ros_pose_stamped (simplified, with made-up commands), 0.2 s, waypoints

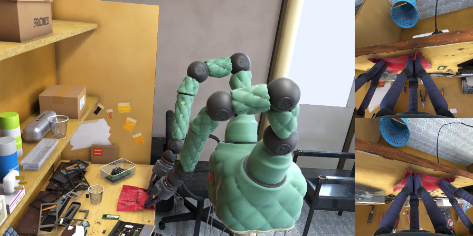R 436 -124 21, 46 13 -88, -66 71 -24, 4. L 448 -33 19, 50 -26 -82, 3 96 -29, 5. Camera 593 1061 829, -20 -92 -35, -98 18 8
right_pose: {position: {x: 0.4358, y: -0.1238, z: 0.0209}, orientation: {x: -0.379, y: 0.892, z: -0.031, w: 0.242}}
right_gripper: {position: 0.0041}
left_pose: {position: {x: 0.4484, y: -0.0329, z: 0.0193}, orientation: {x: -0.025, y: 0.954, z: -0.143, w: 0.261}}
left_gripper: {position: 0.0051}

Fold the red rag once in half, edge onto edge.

right_pose: {position: {x: 0.4260, y: -0.1220, z: 0.0609}, orientation: {x: -0.376, y: 0.894, z: -0.031, w: 0.242}}
right_gripper: {position: 0.0000}
left_pose: {position: {x: 0.4385, y: -0.0312, z: 0.0593}, orientation: {x: -0.028, y: 0.954, z: -0.142, w: 0.264}}
left_gripper: {position: 0.0002}
